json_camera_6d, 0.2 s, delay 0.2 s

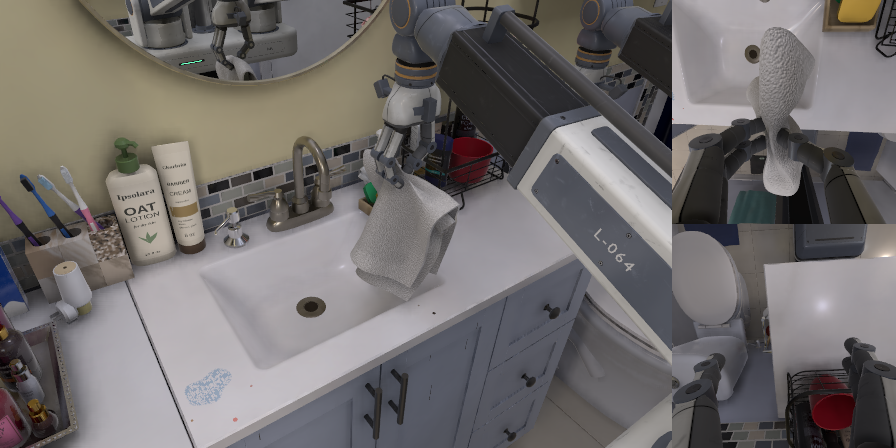R 493 -187 1035, 1 82 58, -85 31 -43, 126, tips 0 -75 146, 12 74 147, -12 74 147. L 113 -82 780, 1 81 59, 85 -31 43, 6, tips 0 -1 141, 12 -24 145, -12 -24 145. Camera 630, -1 -82 -58
{"right": {"position": [0.493, -0.187, 1.035], "rotation": [0.530, 0.484, -0.697, -0.848, 0.313, -0.427], "gripper": 0.126, "thumb": [0.000, -0.075, 0.146], "index": [0.012, 0.074, 0.147], "middle": [-0.012, 0.074, 0.147]}, "left": {"position": [0.113, -0.082, 0.780], "rotation": [-0.529, -0.494, 0.690, 0.848, -0.315, 0.425], "gripper": 0.006, "thumb": [0.000, -0.001, 0.141], "index": [0.012, -0.024, 0.145], "middle": [-0.012, -0.024, 0.145]}}

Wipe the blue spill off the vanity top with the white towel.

{"right": {"position": [0.493, -0.187, 1.035], "rotation": [0.530, 0.485, -0.696, -0.848, 0.314, -0.427], "gripper": 0.126, "thumb": [0.000, -0.075, 0.146], "index": [0.012, 0.074, 0.147], "middle": [-0.012, 0.074, 0.147]}, "left": {"position": [0.113, -0.082, 0.779], "rotation": [-0.530, -0.494, 0.690, 0.848, -0.315, 0.426], "gripper": 0.000, "thumb": [0.000, -0.027, 0.120], "index": [0.012, 0.003, 0.134], "middle": [-0.012, 0.004, 0.134]}}
